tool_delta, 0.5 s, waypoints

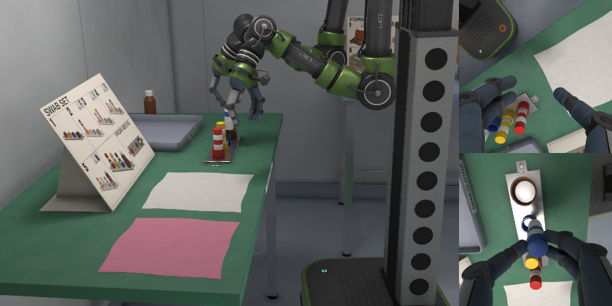R -23 447 1766, 0 100 0, 98 -1 -18, 18, tips 0 -17 145, 12 18 147, -12 17 146. L 24 431 1520, 0 100 0, -72 0 -69, 48, tips 0 33 146, 12 -32 147, -12 -32 147. Base. Camera 595, -1 33 94, 100 4 0

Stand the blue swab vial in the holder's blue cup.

R483482501500500496485t500512496i500490497m500490496 L501499500500500500501t500500500i500500500m500500500 B500500500
